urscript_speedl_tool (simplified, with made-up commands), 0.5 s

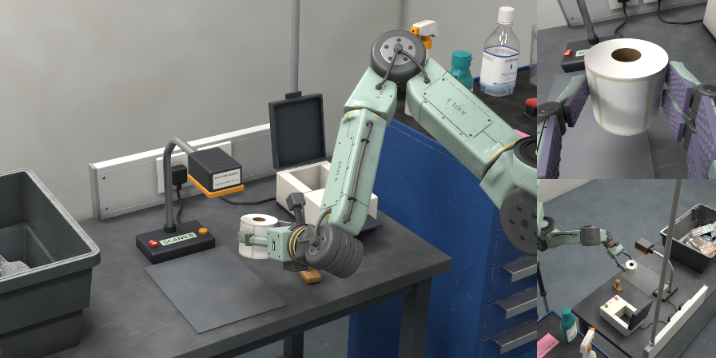R -2 807 1407, -45 36 82, 89 14 43, 67. Camera 932, 0 44 90, 100 -1 0

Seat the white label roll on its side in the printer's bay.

speedl(in_tool([0.128, 0.099, 0.062, -0.45, -0.46, 0.63]), a=5)
rq_move(136)
